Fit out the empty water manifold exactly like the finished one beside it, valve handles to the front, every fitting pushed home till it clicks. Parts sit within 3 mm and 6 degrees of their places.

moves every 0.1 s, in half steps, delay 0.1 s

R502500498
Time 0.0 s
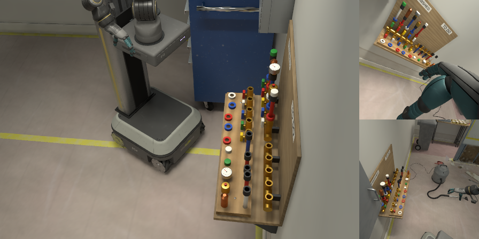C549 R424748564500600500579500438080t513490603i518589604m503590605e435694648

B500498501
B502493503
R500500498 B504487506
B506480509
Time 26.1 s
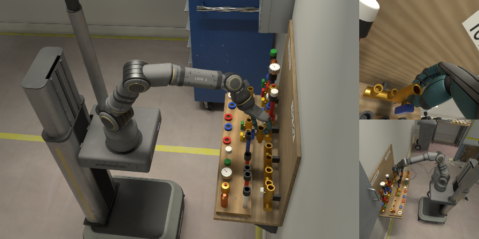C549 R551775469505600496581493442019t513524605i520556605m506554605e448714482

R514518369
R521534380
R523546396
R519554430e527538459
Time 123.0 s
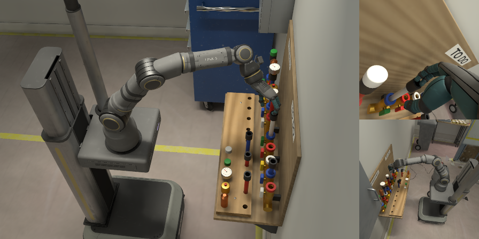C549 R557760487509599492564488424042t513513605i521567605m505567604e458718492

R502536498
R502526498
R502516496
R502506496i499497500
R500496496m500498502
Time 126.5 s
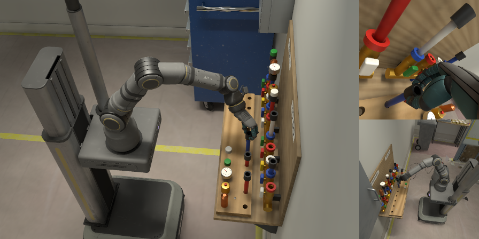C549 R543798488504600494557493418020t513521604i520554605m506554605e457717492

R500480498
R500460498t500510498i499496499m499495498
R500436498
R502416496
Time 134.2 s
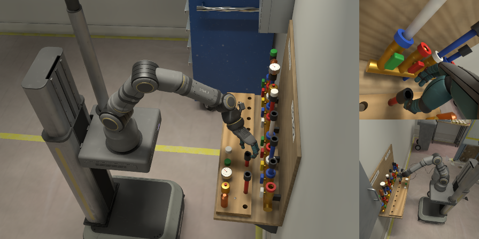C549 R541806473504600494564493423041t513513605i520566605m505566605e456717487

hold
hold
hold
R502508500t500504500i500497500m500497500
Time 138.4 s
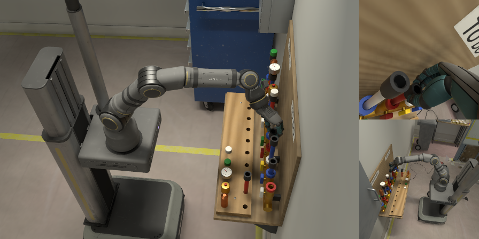C549 R559772468506600495564492423019t513524605i520556606m505555605e459720485

R500522500
hold
hold
hold
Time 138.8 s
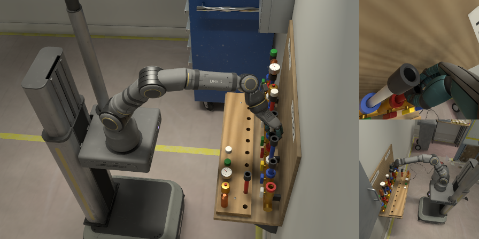C549 R559775468507600495564492423019t513524605i520556606m505555605e460721485

R500500498t500507498i500496499m500497499
Rt500499500i500499500m500499500
R500498498i500501500m500501500
R500496498t500499500i500502500m500502500
R500486498t500499500i500503500m500503500
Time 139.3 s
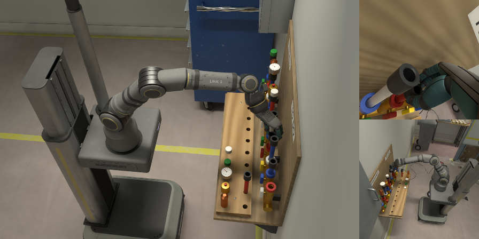C549 R559775468506600495564492423022t513522605i520557606m505556606e460721485

R500476500t500498500i500503500m500503500
R495470505500500502500t500492500i500508500m500508500
R490470513t500492500m500508500
R483480520
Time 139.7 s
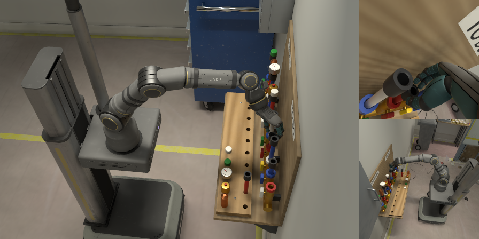C549 R559771469505600495564493423035t513516605i520564606m505563606e459720485

R481490526500500502500
R483502522
R488512515
R493520505
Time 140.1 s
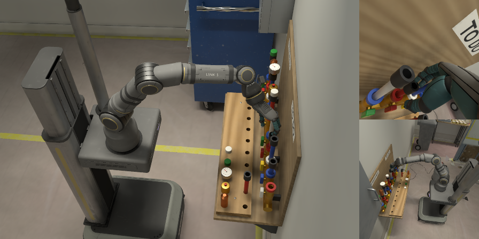C549 R556770473505600495564493423040t513513605i520566606m505566606e457718487

R498528502
R498532500
R498540502m501500500
R500540500i500499500
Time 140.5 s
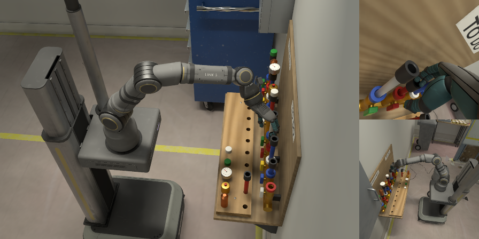C549 R555772473507600493564490424041t513513605i520567605m505567605e456717487

hold
hold
Ri499497500m500498501
Rm500498502
R500534500
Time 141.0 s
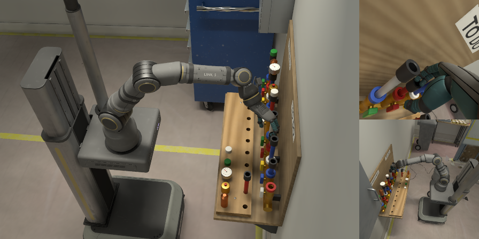C549 R555772473508599492564489424040t513513605i520566605m505566604e456717488

R500526500i499498501
R500516500m501499503
R502506498
R500494498m501499502
R496480498
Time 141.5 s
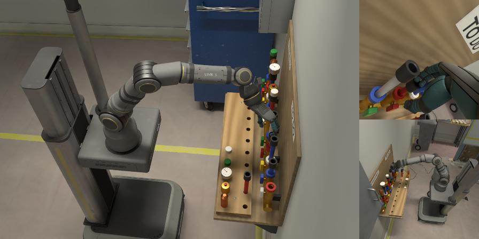C549 R555772473506600493564491423040t513513605i520565606m505566605e456718488

R488468497i500501500m501500501
R464476485502498500500m500500499e463476493
R437500472i501501500
R424530446500494500500m499501499
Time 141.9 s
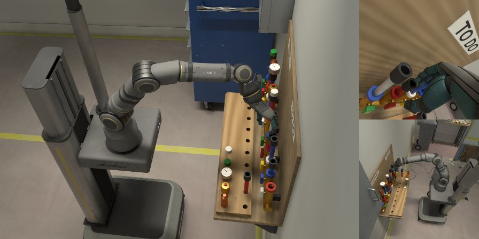C549 R552768472505600495564493424040t513513605i519566606m506565606e451714487

R427554424500492500500
R443570406500490502500
R458578398502490502500
R474582400
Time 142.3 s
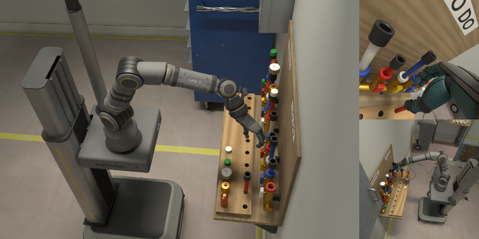C549 R540777459505600494568492427040t513513605i520566606m505566606e443711485

R481584409500496500500
R488576436
R491562461500498500500
R496538483
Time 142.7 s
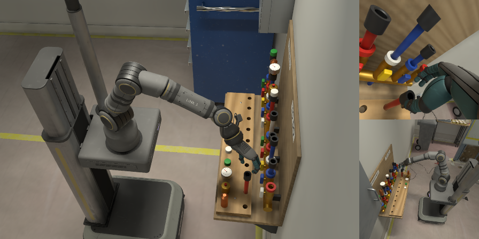C549 R537792444505600495570493429040t513513605i520566606m505566606e446713480

hold
hold
hold
hold
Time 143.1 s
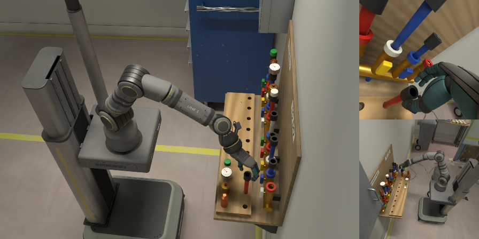C549 R537795443505600495570493429040t513513605i520566606m505566606e446714480

hold
hold
R502500500
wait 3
R500510500t500503500i500496500m500497500
R500518500t500505500i500494500m500494500
R500520498t500505500
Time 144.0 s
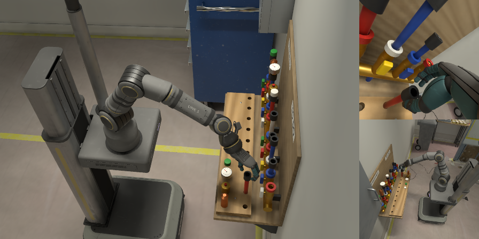C549 R537796443505600495570493429035t513515605i520563606m505564606e447714480

R500514498t500505500i500494500m500494500
Rt500505500i500494500m500494500
Rt500505500i500494500m500494500
Rt500505500i500494500m500494500
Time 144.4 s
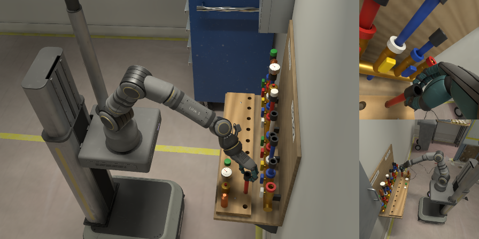C549 R537798443505600495570493429023t513520605i520556606m505557606e448714479

Rt500501500m500494500
Rt500504499i499497499m500498499
Rt500510497i499496498m500497498
Rt501516496i499494498m500496498
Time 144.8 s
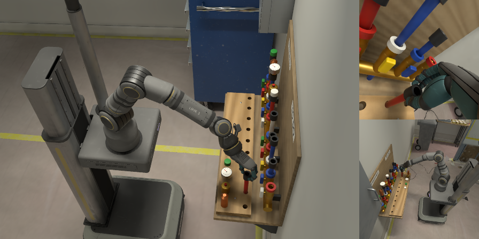C549 R537798443505600495570493429021t513520605i520554606m505554606e448714479

R500496500t501516496i499493498m500495498
R500480500i499492498m500493497
R500460500
R500434498
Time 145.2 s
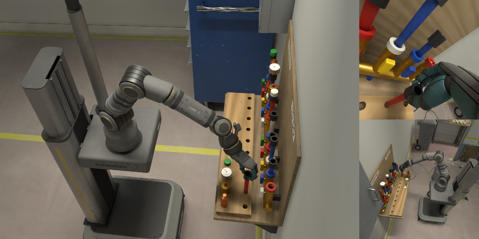C549 R537795443505600495570493429019t513522605i521554606m505554605e447714480

R502414496
R507394493
R511380489e476490499
R518374482
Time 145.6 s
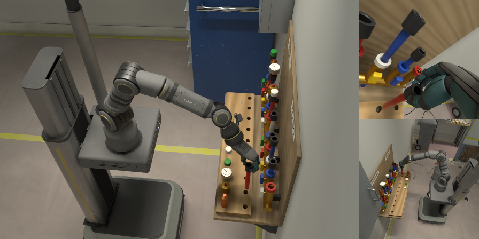C549 R538778442505600495570493429019t513522605i521554606m506554605e442711481

R528376471
R543386459
R557400447
R564424439
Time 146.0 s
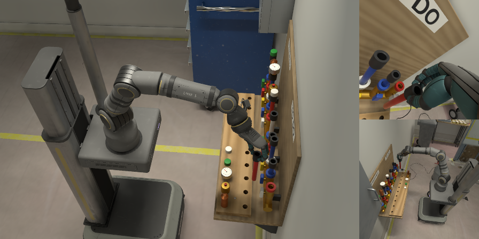C549 R544758436505600495570493429019t513522605i521554606m506554605e446714476

R564450437
R548486452
R530510468
R514516484t502515496
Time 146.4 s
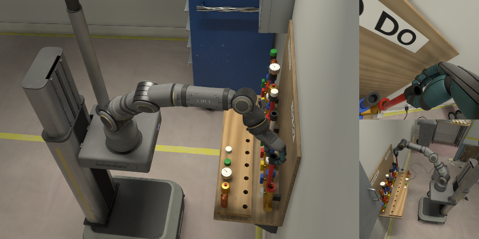C549 R553753427504600496570494429019t513522605i521554606m506554605e458725471

hold
hold
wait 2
R498500498502500498500
R498504498504500497500
